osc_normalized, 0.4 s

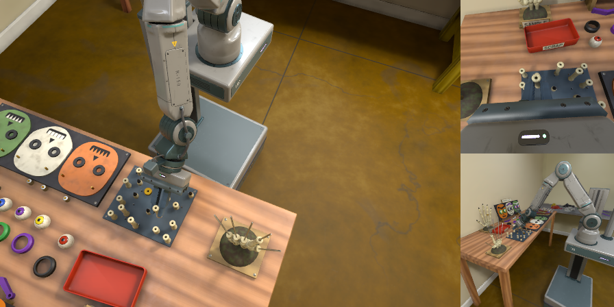R 209 -578 83, 9 -70 -71, -99 -12 -1, 11. Base. Camera 474 -728 871, -20 43 -88, 88 48 3

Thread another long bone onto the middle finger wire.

[0.399, 0.157, 0.389, -0.004, 0.026, -0.013, 1.00, 0.000, 0.000, 0.000]
